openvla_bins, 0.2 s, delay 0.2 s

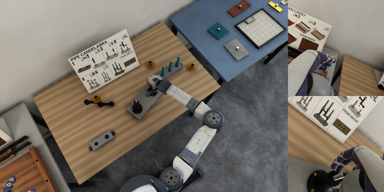R 55 -59 1426, 2 36 93, -52 -80 31, 37, tips 15 20 125, 24 73 125, 7 73 125, -10 41 65, -21 40 59. L -564 414 1015, 39 -53 75, 89 42 -17, 96, tips 15 12 123, 21 -106 124, 4 -106 125, -13 -107 122, -28 -104 102. Base. Camera 1435, -2 -35 -93

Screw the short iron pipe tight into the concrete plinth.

128 128 129 127 115 94 99 128 128 128 128 128 128 128 128 128 128 128 128 128 127 129 128 128 128 128 128 128 255 128 128 128 128 128 128 128 128 128 128 128 128 128 128 128 128 128 128
